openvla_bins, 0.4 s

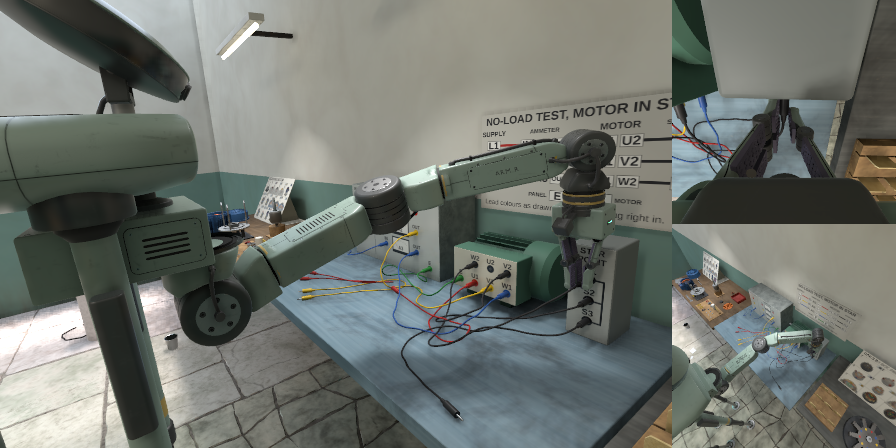R 470 105 675, 15 95 27, 54 15 -83, 11. Base. Camera 437, -8 -97 -23

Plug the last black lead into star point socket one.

138 125 134 128 128 128 0 128 128 128
